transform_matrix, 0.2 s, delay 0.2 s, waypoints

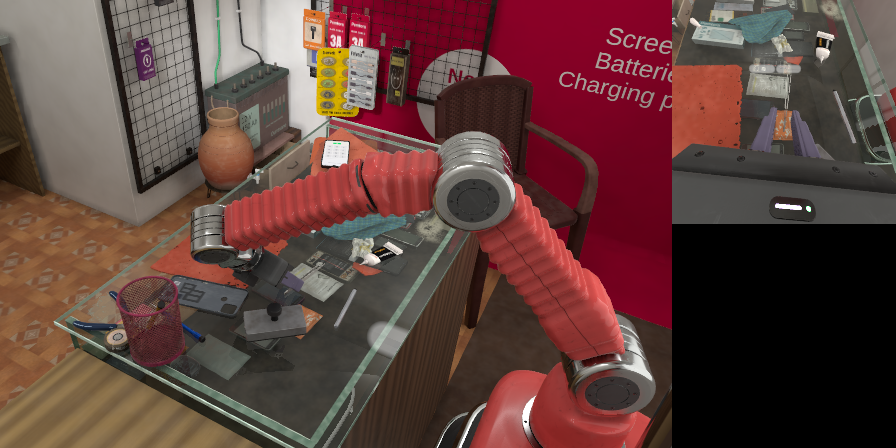R 593 35 23, -11 -63 -77, -99 17 -1, 26. Camera 124 761 772, 37 -73 -58, -88 -48 4
matrix: -0.135 -0.985 -0.105 0.593 -0.757 0.171 -0.631 0.035 0.640 -0.005 -0.769 0.023; gripper: 0.026

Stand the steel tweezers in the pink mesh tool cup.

matrix: -0.130 -0.986 -0.101 0.590 -0.758 0.165 -0.631 0.042 0.639 -0.006 -0.769 0.016; gripper: 0.016
